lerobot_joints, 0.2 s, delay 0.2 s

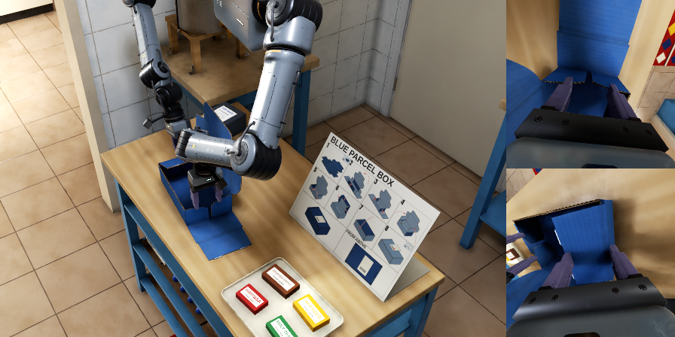R joints 43 46 -108 107 -25 -27 -54, 229 -109 104, 0 39 -92, 0 -92 -39, 69. L joints 34 31 -92 99 -58 -50 52, 236 108 85, 1 -1 -100, 100 -1 1, 65. Torso joints 672. Base. Camera 659 1280 1282, -34 -68 -65, -89 45 0
{"right_j1.pos": 42.8, "right_j2.pos": 45.9, "right_j3.pos": -107.5, "right_j4.pos": 107.3, "right_j5.pos": -24.7, "right_j6.pos": -26.7, "right_j7.pos": -53.7, "right_grip.pos": 73, "left_j1.pos": 34.5, "left_j2.pos": 31.3, "left_j3.pos": -91.9, "left_j4.pos": 99.0, "left_j5.pos": -58.2, "left_j6.pos": -49.9, "left_j7.pos": 52.5, "left_grip.pos": 69, "t1.pos": 671.6, "forward.pos": 0.0, "left.pos": 0.0, "turn_left.pos": 0.0}

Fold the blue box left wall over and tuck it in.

{"right_j1.pos": 41.8, "right_j2.pos": 45.2, "right_j3.pos": -107.8, "right_j4.pos": 105.0, "right_j5.pos": -23.2, "right_j6.pos": -25.6, "right_j7.pos": -55.2, "right_grip.pos": 74, "left_j1.pos": 33.8, "left_j2.pos": 31.1, "left_j3.pos": -92.7, "left_j4.pos": 97.2, "left_j5.pos": -56.2, "left_j6.pos": -49.6, "left_j7.pos": 50.6, "left_grip.pos": 70, "t1.pos": 670.2, "forward.pos": -0.1, "left.pos": 0.0, "turn_left.pos": 0.0}
